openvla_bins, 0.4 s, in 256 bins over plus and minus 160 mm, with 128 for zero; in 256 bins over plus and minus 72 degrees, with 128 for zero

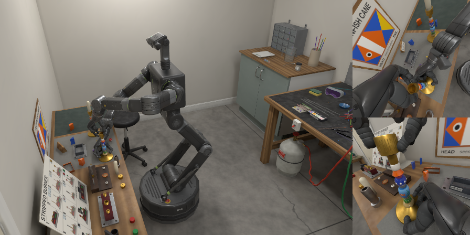R -442 239 1719, 47 87 -13, -77 33 -55, 36, tips 15 11 112, 15 82 113, 6 43 74, -10 40 66, -22 39 60. L -445 96 1632, 31 86 40, 90 -14 -40, 25, tips 14 -26 124, 24 -66 125, 6 -66 125, -10 -41 57, -22 -41 52. Base. Camera 1943, -1 -86 -51

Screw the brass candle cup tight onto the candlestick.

128 128 128 128 128 128 90 128 128 128 128 128 128 128 128 128 128 128 128 128 128 128 129 127 128 129 205 174 27 129 130 128 128 128 128 128 127 129 127 127 127 128 128 127 128 128 128
